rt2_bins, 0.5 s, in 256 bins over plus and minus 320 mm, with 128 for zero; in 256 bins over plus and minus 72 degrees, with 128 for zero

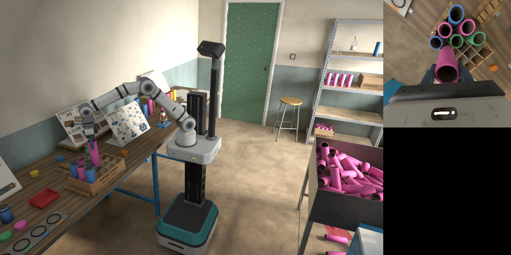R 538 -407 314, 0 0 -100, -72 -69 0, 53. Base. Camera 1499 637 1057, -83 -34 -43, -39 92 1

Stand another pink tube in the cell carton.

0 128 128 101 128 128 128 137 128 128 128
